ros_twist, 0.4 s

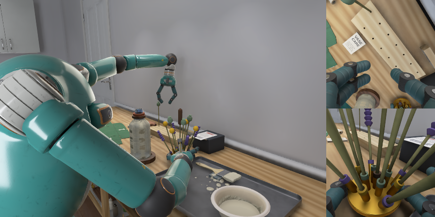R 478 216 34, 26 94 -21, 96 -23 14, 89, tips 0 -56 150, 12 76 146, -12 24 146. L 486 549 218, -15 -4 -99, 93 -33 -13, 30, tips 0 24 145, 12 -23 146, -12 -23 146. Base. Camera 211 -711 447, 20 96 -21, 98 -21 -3

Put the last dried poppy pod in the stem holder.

right_twist: {linear: {x: 0.000, y: 0.000, z: 0.000}, angular: {x: 0.00, y: 0.00, z: 0.00}}
right_gripper: {position: 0.073}
right_thumb: {thumb_x: 0.000, thumb_y: 0.000, thumb_z: 0.000}
right_index: {index_x: 0.000, index_y: 0.000, index_z: 0.000}
right_middle: {middle_x: 0.000, middle_y: 0.000, middle_z: 0.000}
left_twist: {linear: {x: -0.042, y: 0.215, z: 0.023}, angular: {x: 0.06, y: -0.18, z: -0.61}}
left_gripper: {position: 0.030}
left_thumb: {thumb_x: 0.000, thumb_y: 0.000, thumb_z: 0.000}
left_index: {index_x: 0.000, index_y: 0.000, index_z: 0.000}
left_middle: {middle_x: 0.000, middle_y: 0.000, middle_z: 0.000}
cmd_vel: {linear: {x: 0.000, y: 0.000}, angular: {z: 0.000}}
